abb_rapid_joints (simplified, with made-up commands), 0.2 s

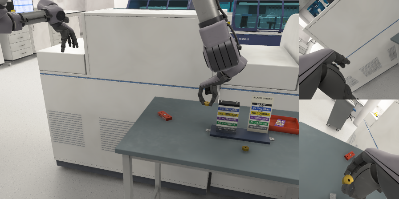R joints -10 23 93 58 -70 -74, 342 -314 158, 0 -1 -100, 40 92 0, 18, tips 15 30 124, 22 63 125, 5 64 125, -12 42 56, -27 39 52. L joints -21 44 126 25 -62 28, 397 395 360, 0 0 -100, -100 0 0, 96, tips 15 12 123, 26 -105 124, 5 -106 125, -16 -106 122, -40 -102 103. Torso joints 789. Base. Camera -785 -368 628, 89 26 -38, 27 -96 -1
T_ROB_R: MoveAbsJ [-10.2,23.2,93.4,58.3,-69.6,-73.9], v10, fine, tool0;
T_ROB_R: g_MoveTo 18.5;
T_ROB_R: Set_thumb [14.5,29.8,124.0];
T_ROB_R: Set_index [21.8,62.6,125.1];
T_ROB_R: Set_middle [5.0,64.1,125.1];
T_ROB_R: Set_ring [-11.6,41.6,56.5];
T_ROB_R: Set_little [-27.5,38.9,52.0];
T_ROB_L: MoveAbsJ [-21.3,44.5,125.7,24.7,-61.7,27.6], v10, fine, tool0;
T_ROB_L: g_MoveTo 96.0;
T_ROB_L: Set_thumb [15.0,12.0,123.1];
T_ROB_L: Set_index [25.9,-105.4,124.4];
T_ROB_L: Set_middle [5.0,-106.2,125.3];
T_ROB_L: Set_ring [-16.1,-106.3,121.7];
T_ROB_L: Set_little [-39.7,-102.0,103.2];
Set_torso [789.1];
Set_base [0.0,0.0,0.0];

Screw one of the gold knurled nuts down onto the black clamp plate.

T_ROB_R: MoveAbsJ [-1.1,27.2,88.4,63.9,-88.1,-92.1], v300, fine, tool0;
T_ROB_R: g_MoveTo 3.5;
T_ROB_R: Set_thumb [16.5,46.3,119.0];
T_ROB_R: Set_index [20.8,53.9,122.5];
T_ROB_R: Set_middle [5.0,55.6,122.1];
T_ROB_R: Set_ring [-11.6,42.6,55.5];
T_ROB_R: Set_little [-27.2,38.9,51.9];
T_ROB_L: MoveAbsJ [-21.3,44.4,125.7,24.7,-61.8,27.6], v10, fine, tool0;
Set_base [0.1,-0.1,0.0];
